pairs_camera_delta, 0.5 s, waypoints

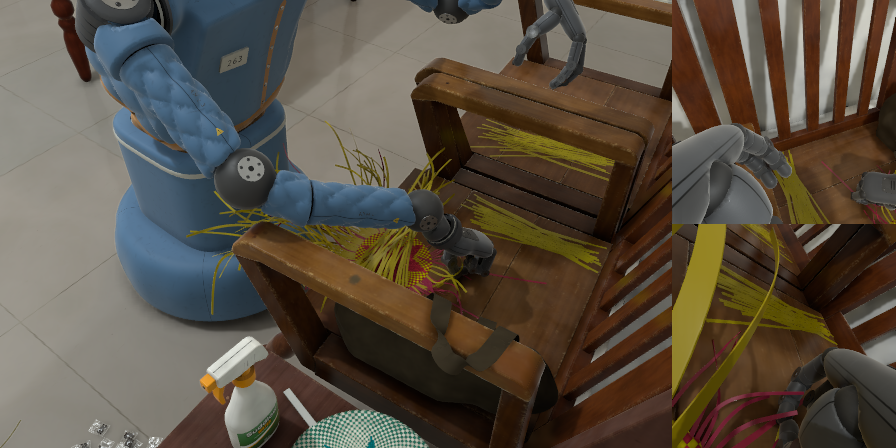R 253 97 1117, 6 78 62, 96 -21 16, 0, tips 17 42 106, 24 51 107, 6 45 63, -14 43 57. L 364 -278 1037, -47 79 39, -79 -58 21, 60, tips 17 -9 124, 27 -85 125, 6 -85 125, -16 -85 121. Camera 859, 0 -71 -71

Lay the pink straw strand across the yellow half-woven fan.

R: position x=+4 y=-5 z=-8 rotation rx=-0.1 ry=+0.6 rz=+0.7 grip=+5 thumb thumb_x=+0 thumb_y=-11 thumb_z=+2 index index_x=+1 index_y=+10 index_z=+2 middle middle_x=+0 middle_y=-2 middle_z=+11 ring ring_x=+0 ring_y=-2 ring_z=+10 | L: position x=+0 y=+0 z=+0 grip=-1 thumb thumb_x=+0 thumb_y=+0 thumb_z=+0 index index_x=+0 index_y=+0 index_z=+0 middle middle_x=+0 middle_y=+0 middle_z=+0 ring ring_x=+0 ring_y=+0 ring_z=+0
